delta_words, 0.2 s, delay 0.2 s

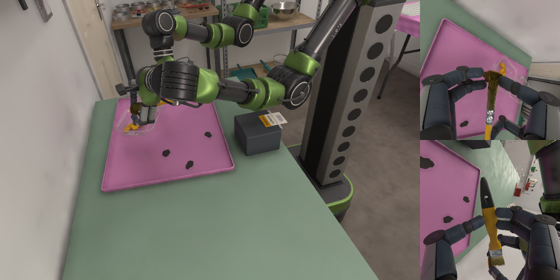R -114 404 667, 35 50 -79, 35 -85 -38, 15, tips 0 -16 129, 12 16 130, -12 16 130. L -235 398 608, -57 79 24, -36 -50 79, 19, tips 0 21 128, 12 -18 130, -12 -12 131. Base. Camera 1411, -5 64 77, 100 7 0

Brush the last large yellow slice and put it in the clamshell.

R left 3 up 1 near 2 tipaway 0 close 15t500512493i500488493m500491496 L right 0 tipaway 0 close 15t500497499i500503499m500502498 B500500500
